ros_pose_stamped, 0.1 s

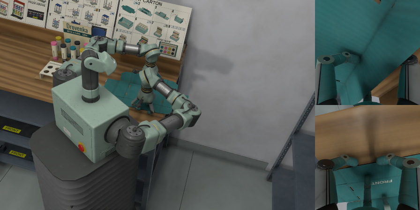R 422 76 1, 7 4 -100, 17 98 5, 49, tips 0 -32 133, 30 13 132, -28 16 133. L 579 214 0, 4 2 -100, -5 100 2, 45, tips 0 32 133, 22 -15 130, -28 -16 133. Base. Camera -535 -798 1232, 57 47 -68, 71 -70 11
right_pose: {position: {x: 0.4218, y: 0.0760, z: 0.0011}, orientation: {x: 0.084, y: 0.996, z: 0.024, w: 0.034}}
right_gripper: {position: 0.0485}
right_thumb: {thumb_x: 0.0000, thumb_y: -0.0317, thumb_z: 0.1325}
right_index: {index_x: 0.0303, index_y: 0.0132, index_z: 0.1325}
right_middle: {middle_x: -0.0279, middle_y: 0.0158, middle_z: 0.1325}
left_pose: {position: {x: 0.5788, y: 0.2143, z: 0.0003}, orientation: {x: -0.027, y: 0.999, z: 0.010, w: 0.022}}
left_gripper: {position: 0.0446}
left_thumb: {thumb_x: 0.0000, thumb_y: 0.0318, thumb_z: 0.1328}
left_index: {index_x: 0.0223, index_y: -0.0153, index_z: 0.1295}
left_middle: {middle_x: -0.0278, middle_y: -0.0162, middle_z: 0.1331}
base: {forward: 0.0000, left: 0.0000, turn_left: 0.000}

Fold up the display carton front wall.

right_pose: {position: {x: 0.4259, y: 0.0778, z: 0.0029}, orientation: {x: 0.084, y: 0.995, z: 0.034, w: 0.044}}
right_gripper: {position: 0.0383}
right_thumb: {thumb_x: 0.0000, thumb_y: -0.0287, thumb_z: 0.1325}
right_index: {index_x: 0.0213, index_y: 0.0122, index_z: 0.1305}
right_middle: {middle_x: -0.0219, middle_y: 0.0128, middle_z: 0.1305}
left_pose: {position: {x: 0.5779, y: 0.2156, z: -0.0046}, orientation: {x: -0.026, y: 0.999, z: 0.012, w: 0.021}}
left_gripper: {position: 0.0511}
left_thumb: {thumb_x: 0.0000, thumb_y: 0.0313, thumb_z: 0.1319}
left_index: {index_x: 0.0333, index_y: -0.0163, index_z: 0.1365}
left_middle: {middle_x: -0.0281, middle_y: -0.0159, middle_z: 0.1326}
base: {forward: 0.0000, left: -0.0001, turn_left: 0.000}
